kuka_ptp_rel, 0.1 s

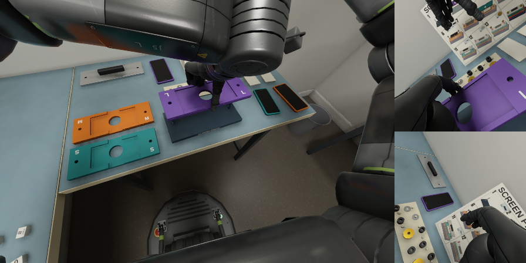R joints 122 43 -86 79 104 -72 -5, 617 -187 201, 0 1 -100, 72 69 0, 96, tips 15 -12 123, 21 106 124, 4 106 125, -13 107 122, -28 104 102. L joints 130 -3 -93 100 -99 96 -69, 440 -108 129, 1 2 -100, -98 -18 -2, 89, tips 15 5 125, 23 -99 126, 6 -99 125, -10 -43 56, -22 -41 51. Torso joints 144. Base. Camera 180 -18 399, 47 -13 -87, -20 -98 4

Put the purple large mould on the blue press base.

L: PTP_REL {A1 -0.12, A2 0.04, A3 -0.14, A4 0.27, A5 -0.12, A6 -0.07, A7 0.25}
L: GRIP(74.1)
